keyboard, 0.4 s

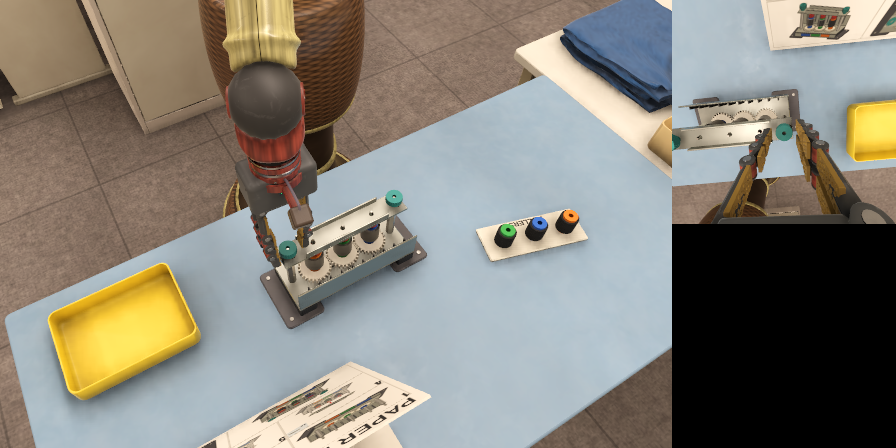R -76 670 428, 0 100 0, -89 0 -45, 39. Base. Camera 817, 0 82 57, 100 0 0

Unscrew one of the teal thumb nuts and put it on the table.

> w1 x20
